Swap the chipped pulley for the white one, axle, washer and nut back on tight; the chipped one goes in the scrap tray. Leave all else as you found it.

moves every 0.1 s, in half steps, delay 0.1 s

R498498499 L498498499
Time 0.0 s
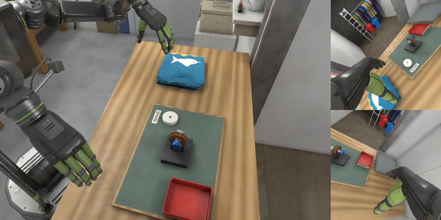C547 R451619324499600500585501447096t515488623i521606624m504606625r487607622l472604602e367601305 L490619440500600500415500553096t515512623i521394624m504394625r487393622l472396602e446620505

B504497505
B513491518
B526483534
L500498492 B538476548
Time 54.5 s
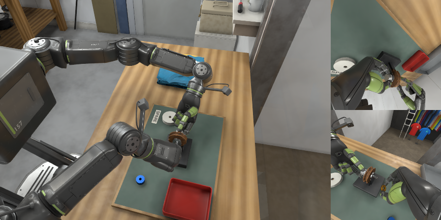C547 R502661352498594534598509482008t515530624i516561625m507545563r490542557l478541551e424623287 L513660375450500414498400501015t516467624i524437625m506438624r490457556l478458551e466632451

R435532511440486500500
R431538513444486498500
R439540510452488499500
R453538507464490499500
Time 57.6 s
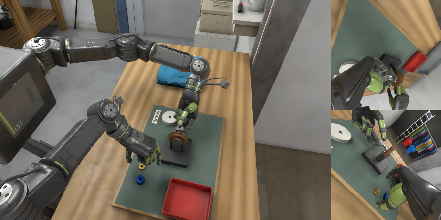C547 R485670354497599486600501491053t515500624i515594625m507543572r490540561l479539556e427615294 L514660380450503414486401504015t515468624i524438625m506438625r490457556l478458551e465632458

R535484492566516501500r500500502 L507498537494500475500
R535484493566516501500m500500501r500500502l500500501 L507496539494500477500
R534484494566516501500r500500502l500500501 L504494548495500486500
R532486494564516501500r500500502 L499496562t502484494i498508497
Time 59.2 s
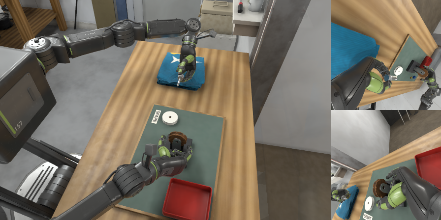C547 R510661363513529595592531478050t515502624i515591626m506544574r490540566l479539560e416649282 L518658445451508413468406510015t515468624i523438625m506438624r490457556l478458551e457631478

L496498498
hold
R498498502
R500498506
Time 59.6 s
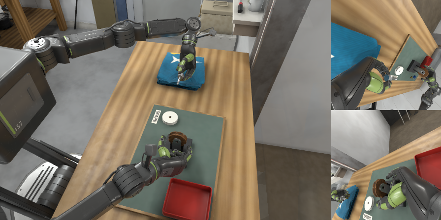C547 R510661363513530595592531478050t515502624i515591626m506544574r490540566l479539560e416649282 L518657446451508413468406510015t515468624i523438625m506438624r490457556l478458551e457631477

R501496512
R501496516
R501496516t500506500i500495500
Rt500513500i500489500
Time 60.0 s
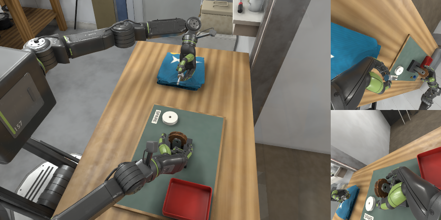C547 R511661366513530595592531478050t515502624i515591626m506544574r490540566l479539560e418649284 L518657446451508413468406510015t515468624i523438625m506438624r490457556l478458551e457631477

Rt500512500i500489500
R498498498t499500500i500499500
Rt500503500i500496500m500500499r500500499l500500499
Rt501512499i501487499m500500497r500500497l500500497
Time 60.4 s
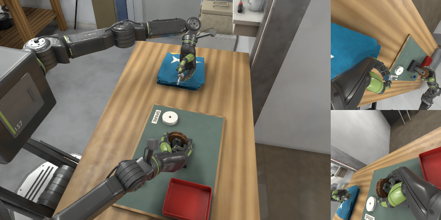C547 R511661367513530595592531478037t515511624i515583626m506544574r490540566l479539560e418649284 L518657446451508413468406510015t515468624i523438625m506438624r490457556l478458551e457631477

Rt502521498i502480498l501500497
Rm500500497r500500497
R498494500t501523496i502477496m500500497r500500497l501501498
R498476500m500500497r500500497l501500498
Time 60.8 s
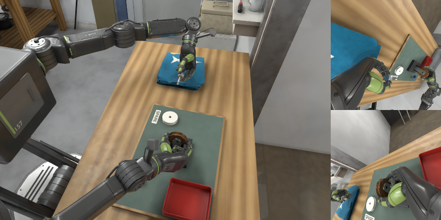C547 R511661367513530595592531478035t515513625i516582626m506544571r490540563l479539557e418649284 L518657446451508413468406510015t515468624i523438625m506438624r490457556l478458551e457631477

R498454500m500500497r500500497l500500498
R496444498m500500497r500500497l500500498
R496442496
R495450480494498500500m500500497r500501498l500501498
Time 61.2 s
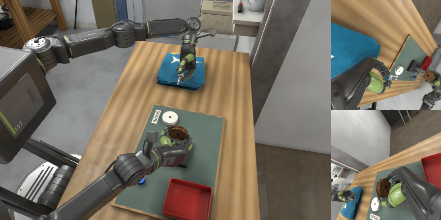C547 R511652367513530595592531478035t515513624i515582625m506544566r490540559l479540553e419645284 L518657446451508413468406510015t515468624i523438625m506438624r490457556l478458551e457631477

R495460464486496497500
R501480454470490494500
R507502454454482493500m500501498r500501499l500501499
R509512457444478492500
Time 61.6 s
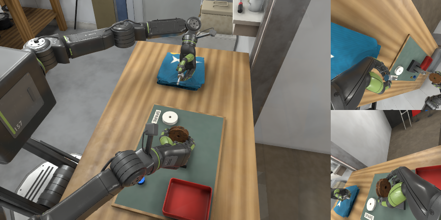C547 R511646360510541591594526478035t515513624i515582625m506544564r490541558l479541552e419638282 L518657446451508413468406510015t515468624i523438625m506438624r490457556l478458551e457631477

R511512453438478492500
R512512451436478491500r499501499
R510514451437478489500
R509516453439478490500
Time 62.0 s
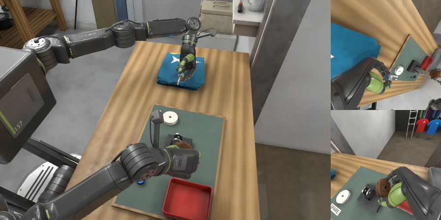C547 R513650349499577564598512486035t515513624i515582625m506545563r490542557l478542551e423629286 L518657446451508413468406510015t515468624i523438625m506438624r490457556l478458551e457631477

R509516453438478492500
R507518454436478491500
R507518454439478490500
R507518456441478490500
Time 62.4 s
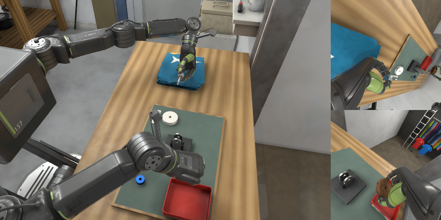C547 R516656335498599515600501503035t515513624i515582625m506545562r490542556l478542551e425622290 L518657446451508413468406510015t515468624i523438625m506438624r490457556l478458551e457631477

R505520460446480492500
R504526466454484493500
R502536472462486493500
R501546484476492496500
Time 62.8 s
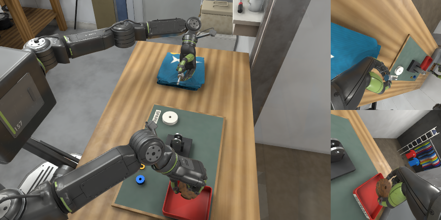C547 R518661326503598481599500515035t515513624i515582625m506545562r490542556l478542551e426619292 L518657446451508413468406510015t515468624i523438625m506438624r490457556l478458551e457631477

R499554492490498499500
R498552498
R498542498
R498524500500500498500
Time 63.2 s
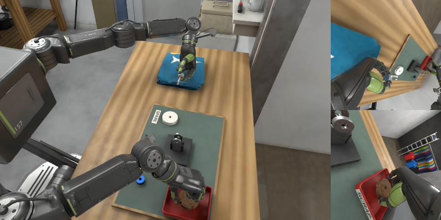C547 R518673323506595469598500519035t515513624i515582625m506545562r490542556l478542551e427623292 L518657446451508413468406510015t515468624i523438625m506438624r490457556l478458551e457631477

hold
hold
hold
hold
R494502498
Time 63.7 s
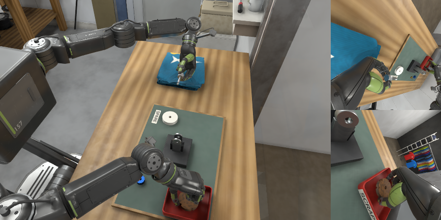C547 R518675324506595469598500519035t515513624i515582625m506545562r490542556l478542551e427625292 L518657446451508413468406510015t515468624i523438625m506438624r490457556l478458551e457631477

R492504497t502517498i501483498r500501499
Rt500506500i500494500r500501500
R496500498t500499500i500501500r500499500
Rt500497500i501503500r500499500 Lt503483495m500508497
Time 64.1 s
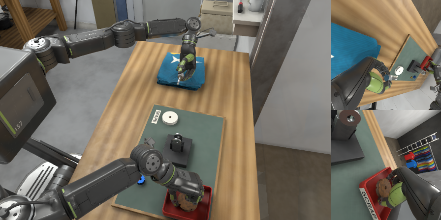C547 R518676323506595469598500519037t515512624i515582626m506545562r490543556l478542551e426625291 L518657446451508413468406510015t515468624i523438625m506438624r490457556l478458551e457631477

Rt500495500i500505500
Rt500493500i500506500m500499505r500500503l500499501
Rt501493500i500503500m500499506r500499504l501498505
Rm500500506r500499508l500499504
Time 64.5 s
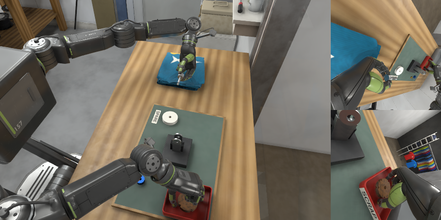C547 R517676323506595469598500519045t514506624i515589626m506544565r490541558l478541552e426625291 L518657446451508413468406510015t516468624i523438625m506438624r490457556l478458551e457631477

R498494500i500499500m500500506l500499503
R498468500m500500505r500500504l500500502
R498438500t501501500m500500504r500500502
R496422506500498500500t500502500m500500502l500500502
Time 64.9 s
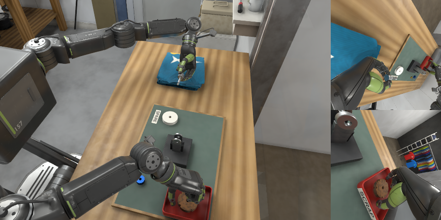C547 R518674323506595470598500519048t515503624i515588626m506544572r490540565l478540556e426624291 L518657446451508413468406510015t516468624i523438625m506438624r490457556l478458551e457631477

R491422515t500499500i500503500
R485432541500494500500l500500502
R477442571500490500500l501500501
R471454590500488500500l501500501
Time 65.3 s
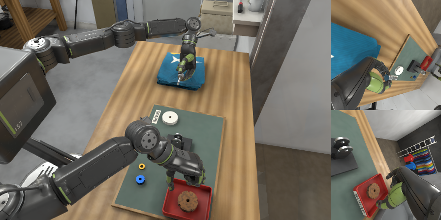C547 R515657330507595470597500523049t515503624i515591626m506544574r490540566l478540559e426616293 L518657446451508413468406510015t516468624i523438625m506438624r490457556l478458551e457631477

R469462598500486500500
R467466602500486500500
R466468606500486500500 Lt501483495
R470478606500484500500
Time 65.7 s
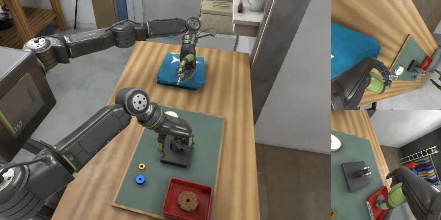C547 R509648353510595471594500533050t515503624i515591626m506544574r490540566l479540559e429610301 L518657446451508413468406510015t516468624i523438625m506438624r490457556l478458551e457631477

R476490609502484500500
R482504609502484500500
R486518607500482500500
R490532604500482500500
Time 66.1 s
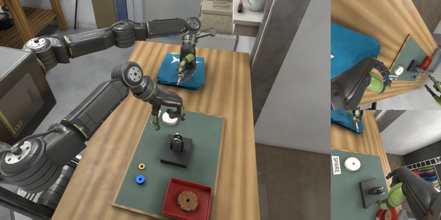C547 R505648378514595472589500545050t515503624i515591626m506544574r490540566l479540559e434608314 L518657446451508413468406510015t515468624i523438625m506438624r490457556l478458551e457631477

R495542602500482500500
R497548592502484500500
R498550578502486500500
R498550552500490498500
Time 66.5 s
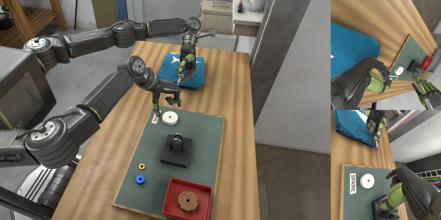C547 R505656397516595474584501555050t515503624i515591626m506544574r490540566l479540559e437613330 L518657446451508413468406510015t515468624i523438625m506438624r490457556l478458551e457631477

R498552530500494498500
R497548514
R498542504
R496524502502498500500
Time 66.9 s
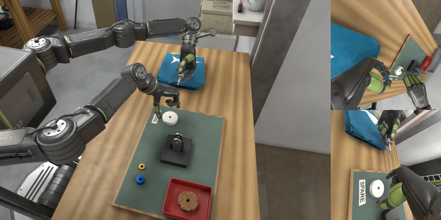C547 R505669406518595475581501559050t515503624i515591626m506544574r490540566l479540559e438619337 L518657446451508413468406510015t515468624i523438625m506438624r490457556l478458551e457631477

Lt500483494
hold
R498496498
hold
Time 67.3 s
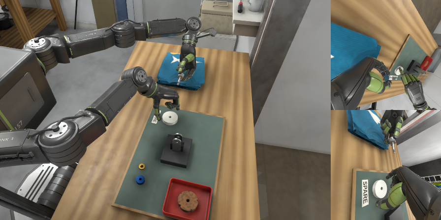C547 R505672406518595475580500560050t515503624i515591626m506544574r490540566l479540559e439621337 L518657446451508413468406510015t515468624i523438625m506438624r490457556l478458551e457631477

hold
R498496496
hold
R498496498
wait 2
R502508496500502498500
